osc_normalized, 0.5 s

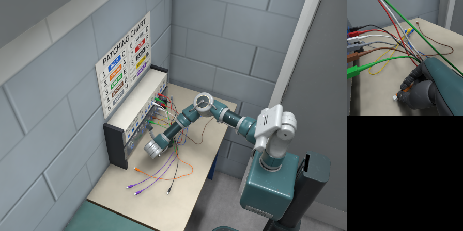R 593 -235 21, 52 -47 -72, -67 -75 1, 0, tips 15 39 124, 16 57 126, 6 43 74, -10 41 66, -21 39 60. Base. Camera 145 774 1345, 25 -65 -72, -92 -39 4

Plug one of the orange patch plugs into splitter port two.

[0.004, 0.001, -0.006, -0.107, 0.098, 0.002, 1.00, -0.005, -0.007, 0.000, 0.005, -0.018, 0.000, 0.000, 0.000, 0.000, 0.000, 0.000, 0.000, 0.000, 0.000, 0.000, 0.000, 0.000, 0.000]
